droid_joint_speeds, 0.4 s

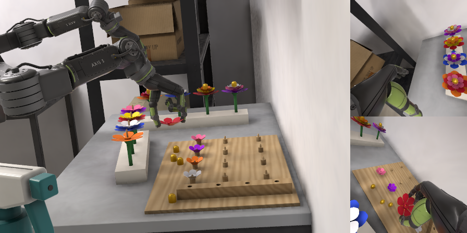R joints 114 99 -107 111 68 -66 35, 411 -512 143, 1 -1 -100, 95 -32 1, 35, tips 15 12 125, 15 80 126, 7 43 71, -9 40 63, -21 40 57. L joints 98 12 -81 64 -116 80 -128, 646 36 235, 0 0 -100, -100 0 0, 96, tips 15 12 123, 21 -106 124, 4 -106 125, -13 -107 122, -28 -104 102. Torso joints 380. Base. Camera -356 -1619 482, 56 79 -24, 80 -59 -10

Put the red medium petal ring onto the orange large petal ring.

[0.15, 0.62, 0.35, 0.42, 0.45, -0.34, -0.79, 0.67, 0.000, 0.000, 0.000, 0.000, 0.000, 0.000, 0.000, 0.000, 0.000, 0.000, 0.000, 0.000, 0.000, 0.000, 0.000, 0.00, -0.01, 0.00, -0.01, 0.00, -0.01, -0.01, 0.00, 0.000, 0.000, 0.000, 0.000, 0.000, 0.000, 0.000, 0.000, 0.000, 0.000, 0.000, 0.000, 0.000, 0.000, 0.000, 0.001, 0.000, 0.000, 0.000]
